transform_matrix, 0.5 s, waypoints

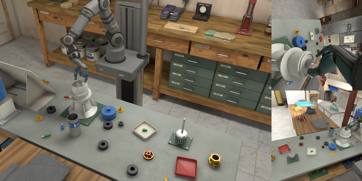R 489 24 226, 50 3 -87, -5 100 1, 30, tips 13 11 105, 13 71 106, 5 37 62. Base. Camera 1407 797 1014, -73 -34 -60, -44 90 2
matrix: -0.866 -0.052 0.498 0.489 -0.043 0.999 0.031 0.024 -0.499 0.005 -0.867 0.226; gripper: 0.030; thumb: 0.013 0.011 0.105; index: 0.013 0.071 0.106; middle: 0.005 0.037 0.062
base: 0.000 0.000 0.000

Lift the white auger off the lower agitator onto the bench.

matrix: -0.865 -0.051 0.499 0.500 -0.042 0.999 0.029 0.024 -0.500 0.004 -0.866 0.209; gripper: 0.024; thumb: 0.013 0.018 0.105; index: 0.013 0.064 0.105
